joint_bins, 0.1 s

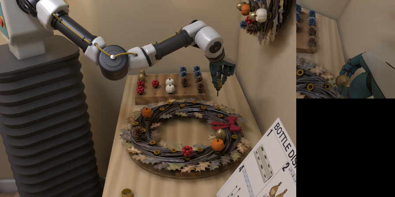R joints 27 49 75 64 -74 -32, 508 -527 135, 0 0 -100, 94 34 0, 19, tips 15 29 124, 25 63 125, 6 63 125, -10 43 56, -22 42 51. Torso joints 416. Base. Camera -326 -1401 721, 45 75 -47, 84 -54 -6

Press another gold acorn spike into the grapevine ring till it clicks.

128 124 121 126 132 122 10 128 128 128 128 128 128 128 128 128 128 128 128 128 128 128 128 128 128 128
